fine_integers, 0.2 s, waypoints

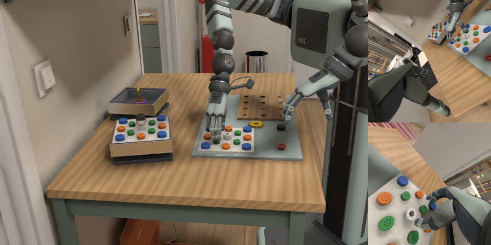R 495 59 50, 0 0 -100, 69 72 0, 50, tips 13 9 105, 20 72 105, 5 72 105, -8 34 55. L 414 339 183, 1 0 -100, -90 44 -1, 81, tips 13 10 103, 18 -89 104, 3 -89 105, -11 -90 102. Base. Camera 1007 1014 563, -35 -84 -40, -91 41 -5
49460,5898,5009,11762,29093,-30,5041,1287,856,10479,2004,7162,10549,522,7153,10545,-838,3357,5508,41376,33896,18299,-16526,26658,-79,8060,1260,1029,10332,1775,-8899,10427,334,-8948,10526,-1057,-9013,10209,0,0,0

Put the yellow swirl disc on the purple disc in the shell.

44795,4416,4999,10126,29790,-93,6183,1255,171,10434,2002,7660,10541,520,7668,10543,-841,3385,5466,41483,33943,18210,-16534,26667,-71,8060,1259,1028,10332,1776,-8899,10427,334,-8948,10526,-1057,-9014,10209,2,-1,-1
